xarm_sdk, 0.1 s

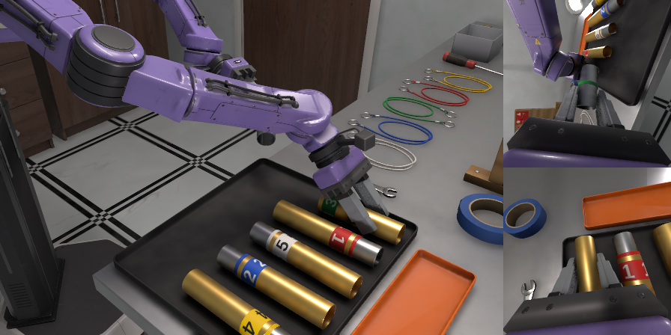R 653 -518 31, 44 -53 -72, -77 -64 0, 38. L 512 -286 128, 43 -82 -37, -26 28 -92, 35. Camera 323 -1074 553, 17 81 -56, 98 -21 0
right.set_servo_cartesian([653.0, -517.7, 30.9, 179.8, -43.8, -49.9])
right.set_gripper_position(340)
left.set_servo_cartesian([511.8, -286.1, 127.7, -112.0, -5.5, -149.9])
left.set_gripper_position(315)

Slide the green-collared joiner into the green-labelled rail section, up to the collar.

right.set_servo_cartesian([653.2, -517.9, 33.1, 179.9, -43.8, -49.9])
right.set_gripper_position(246)
left.set_servo_cartesian([511.9, -286.1, 128.0, -111.9, -5.5, -149.9])
left.set_gripper_position(224)
